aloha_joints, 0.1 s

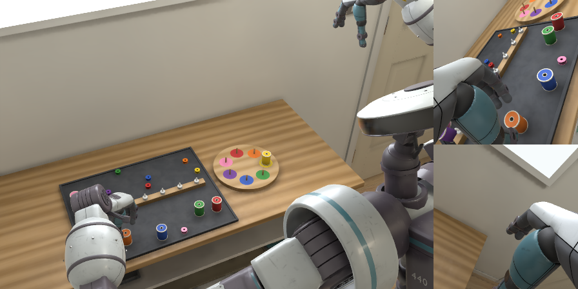R joints 103 63 -46 106 -112 99 -140, 694 -401 531, 0 0 -100, 99 -14 0, 119, tips 21 -14 152, 30 130 154, 6 130 155. L joints 38 61 -17 98 81 -64 -33, 661 443 83, 0 1 -100, -71 70 0, 46, tips 21 -25 153, 34 -91 154, 9 -91 154. Torso joints 494. Camera -356 694 1272, 66 -38 -64, -49 -87 1
[0.672, 1.058, -0.304, 1.703, 1.421, -1.113, -0.575, 0.38, 0.021, -0.025, 0.153, 0.034, -0.091, 0.154, 0.009, -0.091, 0.154, 1.795, 1.101, -0.811, 1.851, -1.948, 1.733, -2.439, 1.00, 0.021, -0.014, 0.152, 0.030, 0.130, 0.154, 0.006, 0.130, 0.155, 0.494]

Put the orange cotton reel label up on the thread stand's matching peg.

[0.657, 1.048, -0.308, 1.691, 1.413, -1.096, -0.589, 0.38, 0.021, -0.025, 0.153, 0.034, -0.091, 0.154, 0.009, -0.091, 0.154, 1.795, 1.101, -0.812, 1.851, -1.948, 1.733, -2.439, 1.00, 0.021, -0.014, 0.152, 0.030, 0.130, 0.154, 0.006, 0.130, 0.155, 0.494]
